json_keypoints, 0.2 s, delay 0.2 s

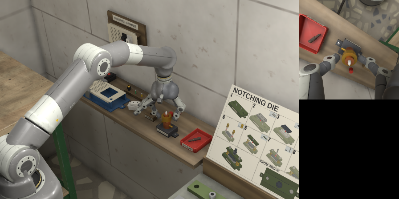R 740 209 88, 0 0 -100, -64 77 0, 50, tips 0 -38 176, 30 125 157, 0 35 178, -30 125 157. Base. Camera -141 -1206 1350, 40 71 -58, 84 -53 -6
{"arm": {"points": [739.5, 208.6, 208.3, 762.1, 182.2, 88.4, 717.6, 235.6, 88.3], "thumb": [0.0, -37.7, 175.6], "index": [30.3, 125.0, 156.5], "middle": [0.0, 35.1, 177.7], "ring": [-30.3, 124.7, 157.1]}, "base": [0.0, 0.0, 0.000]}

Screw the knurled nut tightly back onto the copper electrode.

{"arm": {"points": [738.7, 209.0, 208.1, 768.7, 202.8, 88.1, 709.2, 215.8, 88.0], "thumb": [0.0, -33.7, 175.5], "middle": [0.0, 31.2, 177.7], "ring": [-30.3, 124.7, 157.2]}, "base": [-0.2, 0.0, 0.000]}
